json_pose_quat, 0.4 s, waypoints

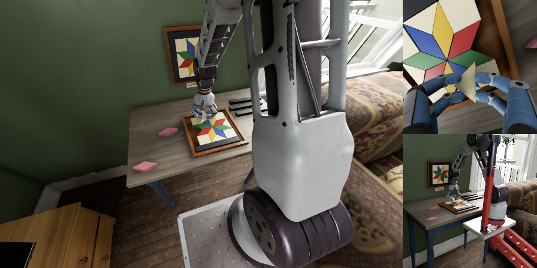R 804 -1 62, 1 -1 -100, 39 92 0, 21, tips 18 -21 131, 18 15 130, -18 16 130, -18 -17 131. Camera 305 167 541, 62 -19 -76, -29 -96 0
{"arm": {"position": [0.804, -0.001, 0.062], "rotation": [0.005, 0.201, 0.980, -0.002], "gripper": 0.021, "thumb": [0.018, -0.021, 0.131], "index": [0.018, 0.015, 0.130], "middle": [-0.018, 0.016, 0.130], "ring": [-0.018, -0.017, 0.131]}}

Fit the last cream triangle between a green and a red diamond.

{"arm": {"position": [0.753, 0.052, 0.056], "rotation": [0.001, 0.011, 1.000, 0.002], "gripper": 0.005, "thumb": [0.018, -0.008, 0.124], "index": [0.018, -0.003, 0.120], "middle": [-0.018, -0.002, 0.120], "ring": [-0.018, 0.004, 0.116]}}
